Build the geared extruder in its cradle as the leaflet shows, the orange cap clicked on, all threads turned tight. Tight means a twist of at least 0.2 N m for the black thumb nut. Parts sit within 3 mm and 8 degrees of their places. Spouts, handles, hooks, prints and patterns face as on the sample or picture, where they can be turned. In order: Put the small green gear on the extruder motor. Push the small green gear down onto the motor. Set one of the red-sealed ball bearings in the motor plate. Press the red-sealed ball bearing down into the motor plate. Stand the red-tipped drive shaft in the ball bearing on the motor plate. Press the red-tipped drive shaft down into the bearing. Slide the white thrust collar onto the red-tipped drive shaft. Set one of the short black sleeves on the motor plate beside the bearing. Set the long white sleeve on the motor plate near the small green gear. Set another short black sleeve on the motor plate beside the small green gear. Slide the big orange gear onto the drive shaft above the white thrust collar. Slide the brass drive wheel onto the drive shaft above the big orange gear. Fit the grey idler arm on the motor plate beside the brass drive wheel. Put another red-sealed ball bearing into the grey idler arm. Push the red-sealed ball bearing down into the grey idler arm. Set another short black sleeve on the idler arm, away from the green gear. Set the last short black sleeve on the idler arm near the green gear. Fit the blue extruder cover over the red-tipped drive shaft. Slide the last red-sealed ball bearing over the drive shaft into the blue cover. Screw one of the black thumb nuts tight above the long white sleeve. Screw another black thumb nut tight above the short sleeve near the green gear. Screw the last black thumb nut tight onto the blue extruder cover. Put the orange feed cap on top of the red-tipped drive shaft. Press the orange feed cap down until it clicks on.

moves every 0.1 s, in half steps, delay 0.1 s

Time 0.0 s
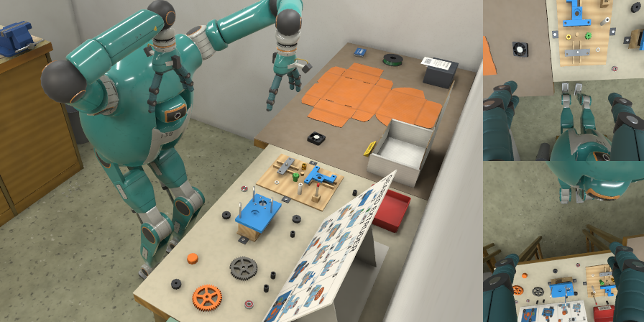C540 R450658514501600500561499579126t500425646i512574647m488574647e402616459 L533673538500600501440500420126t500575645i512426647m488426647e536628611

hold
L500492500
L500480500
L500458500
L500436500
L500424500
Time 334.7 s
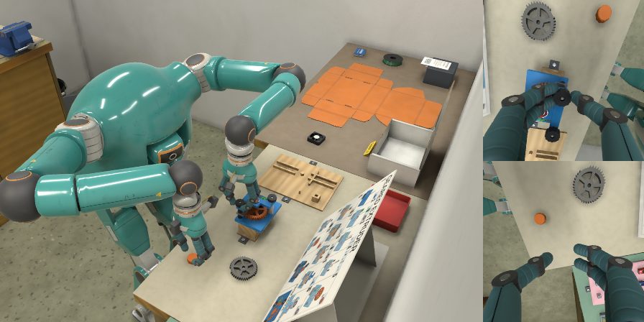C540 R471700408499600500575501433030t500476645i512522646m488523646e398640392 L499704453499600501407499537018t500518646i512484647m488482647e534648519

L500500500500520500500t500470483i500521490m500525488
L500498500500536500500t500469482i500522490m500527488
L500498500500544500500m500527487
L500500500500544500500
L500498500499530502500
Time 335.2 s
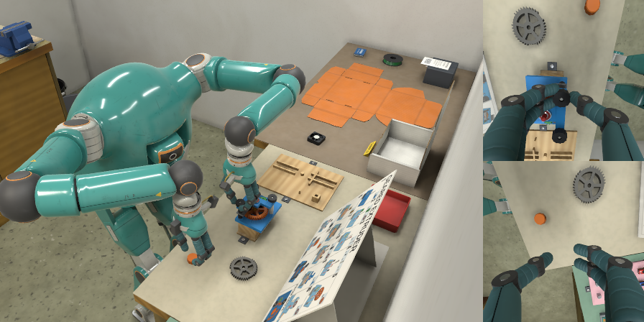C540 R471700408499600500575501433030t500476645i512522646m488523646e398640392 L500704453500600502420499560014t500516644i512486645m488484646e534650518

L500498497e500494503
hold
hold
Lt500476488i500518493m500519492
Lt500492497i500506498m500507498
Lt500501500i500499500m500499500
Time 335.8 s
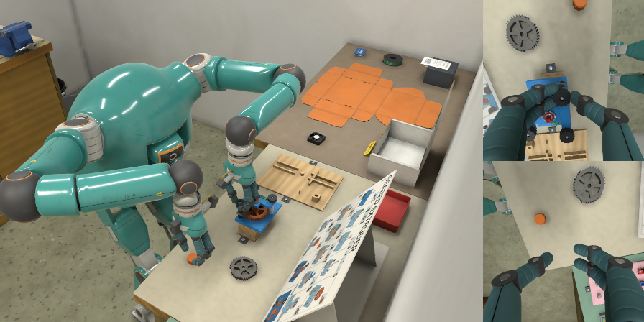C540 R471700408499600500575501433030t500476645i512522646m488523646e398640392 L500704453499600501425498566015t500516644i512485646m488484646e534649518

Lt500502500i500498500m500498500
Lt500502500i500497500m500497500
Lt500503500i500496500m500497500
hold
hold
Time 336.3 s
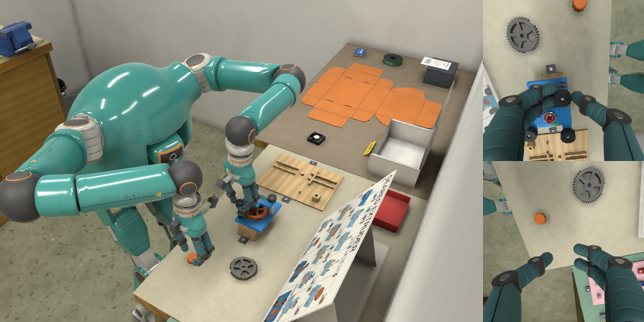C540 R471700408499600500574501433030t500476645i512522646m488523646e398640392 L499704453499600501425499566023t500521645i512481646m488480647e534649518

Lt500501500i500497500m500498500
Lt500502500
Li500498501m500498500
hold
L500500500501494498500
L500500500501462498500i500499500
L500500500500432500500
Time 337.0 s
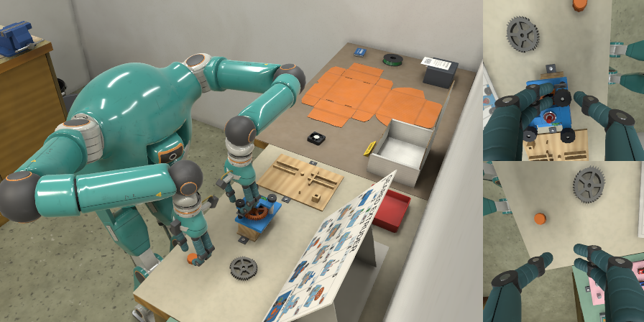C540 R471700408499600500575501433030t500476645i512522646m488523646e398640392 L499704453500600502422499562029t500523645i512478647m488477647e534649518

L502500501500448500500
L500500500500480500500
L500500500
hold
Lt500497500i500504500m500504500
Lt500489500i500512500m500512500
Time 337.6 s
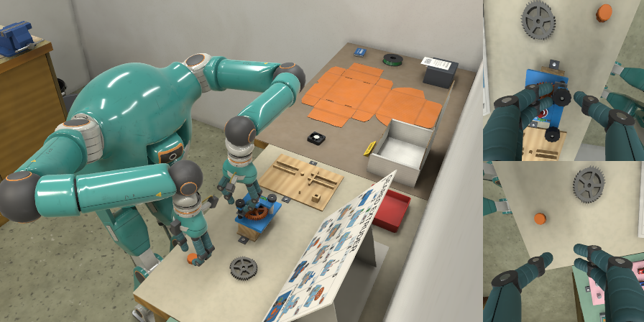C540 R471700408499600500575501433030t500476645i512522646m488523646e398640392 L500704453499600501407499537029t500523645i512477647m488477647e534648518

Lt500491500i500509500m500509500
Lt500492498i500507498m500507498
L498500499t500482491i500513494m500515493
Lt500471483i500522489m500524488
L500498500498504499500t500470482i500522489m500525488
